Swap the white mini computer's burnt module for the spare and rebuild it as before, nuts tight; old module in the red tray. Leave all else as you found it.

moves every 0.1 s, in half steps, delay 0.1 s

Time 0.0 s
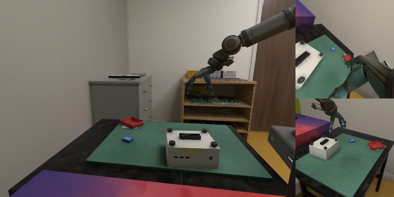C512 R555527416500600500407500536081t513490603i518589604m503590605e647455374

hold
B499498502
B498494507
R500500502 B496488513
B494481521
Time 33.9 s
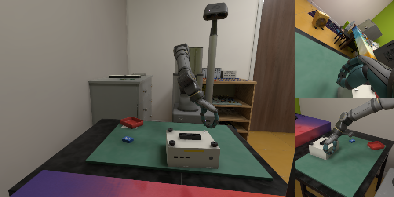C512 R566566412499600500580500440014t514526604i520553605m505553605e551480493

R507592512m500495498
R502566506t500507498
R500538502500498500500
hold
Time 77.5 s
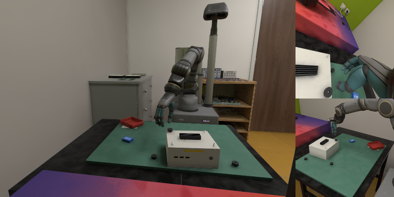C512 R519551395500600499421500438032t512517604i520562605m505561605e572483482

R522526525502530500500
R511524513502518500500
hold
hold
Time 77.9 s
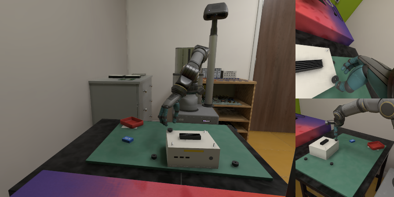C512 R522554399500600500412500452032t512517604i520562605m505561605e576483482

hold
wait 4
R498506498
R498514498
R498522498
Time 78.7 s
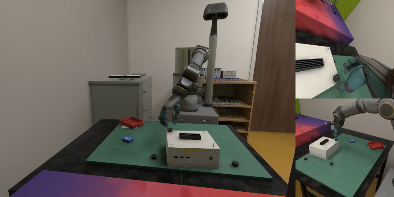C512 R522555399500600500412500453032t512517604i520562605m505561605e576484481

R500528500
R500528500
R500524500500502502500
R500516500
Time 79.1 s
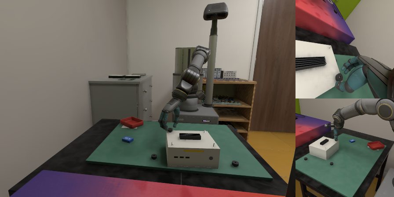C512 R523559399500600500412500453032t512517604i520562605m505561605e576485480

hold
R498504500500500500500
R498500500
hold
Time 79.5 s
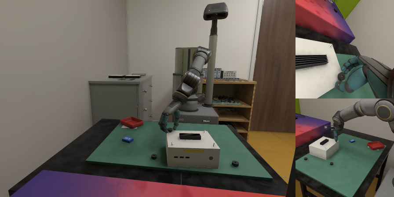C512 R522561399499600500412500453032t512517604i520562605m505561605e577485479

hold
R500500500t500503501i500498501m500497500
Rt500508501i500493501m500491500
R500502500t500507500i500493500m500494500
Rt501510497i499494498m500494498
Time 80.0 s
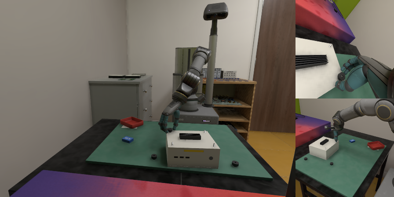C512 R522561399500600500412500453023t512521605i520558606m505556606e577485479

Rt500503500i500496500m500498500
Rt500505498i500497499m500497499
Rt502517495i499492498m500492497
R498500500500496500500t503528488i498487495m499487494
R498498500500476500500t504530486i498487495m499486493
